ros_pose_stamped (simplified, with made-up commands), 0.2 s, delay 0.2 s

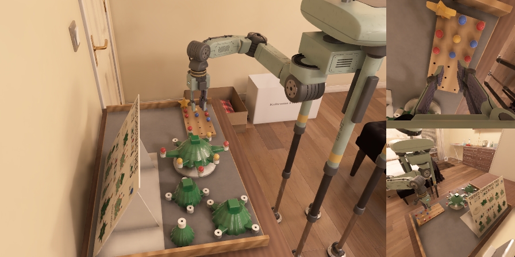R 602 -154 93, 0 1 -100, -97 -25 0, 30. Base. Camera 798 901 756, -13 -80 -59, -99 16 0
pose: {position: {x: 0.6024, y: -0.1536, z: 0.0934}, orientation: {x: -0.792, y: 0.611, z: 0.002, w: 0.002}}
gripper: {position: 0.0295}
base: {forward: 0.0000, left: 0.0000, turn_left: 0.000}

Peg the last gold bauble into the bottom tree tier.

pose: {position: {x: 0.6029, y: -0.2148, z: 0.0678}, orientation: {x: -0.791, y: 0.611, z: 0.000, w: 0.000}}
base: {forward: -0.0002, left: -0.0002, turn_left: 0.000}
